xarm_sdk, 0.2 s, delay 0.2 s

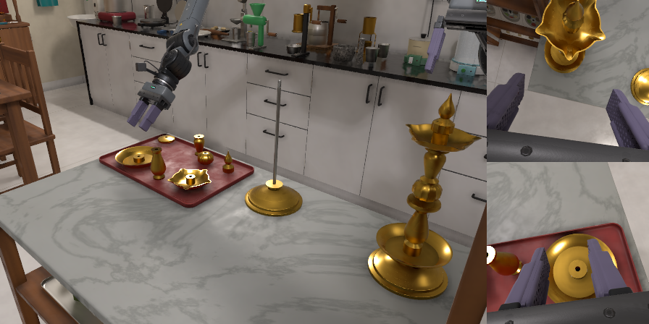R 571 -382 122, 73 0 -68, 1 -100 0, 45. L 415 370 369, 41 4 -91, 8 -100 -1, 94. Base. Camera 1177 525 524, -68 -58 -44, -65 76 1
right.set_servo_cartesian([571.1, -382.4, 122.1, 179.7, -47.3, 0.6])
right.set_gripper_position(407)
left.set_servo_cartesian([415.0, 370.0, 369.1, -179.6, -24.6, 4.6])
left.set_gripper_position(850)
base.move(0.0, 0.0, 0.0)

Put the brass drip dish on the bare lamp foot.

right.set_servo_cartesian([573.3, -384.0, 112.3, 179.7, -47.2, 0.6])
left.set_servo_cartesian([414.6, 370.0, 368.0, -179.7, -24.5, 4.6])
base.move(-0.1, 0.2, 0.0)
